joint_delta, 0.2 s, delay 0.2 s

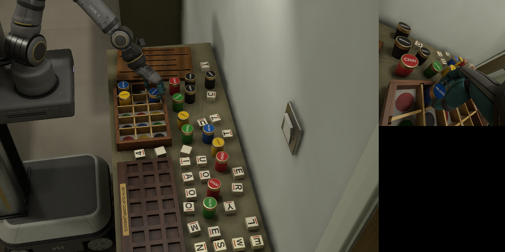R joints -55 23 -70 130 -2 11 42, 448 -115 66, 2 1 -100, 70 -72 1, 33, tips 13 16 104, 18 62 105, 3 61 105. Torso joints 489. Base. Camera 338 -1231 1139, 14 66 -74, 98 -18 3

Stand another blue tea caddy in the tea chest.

R505503507501503496500506t500497500i500503500m500504500 B500500500
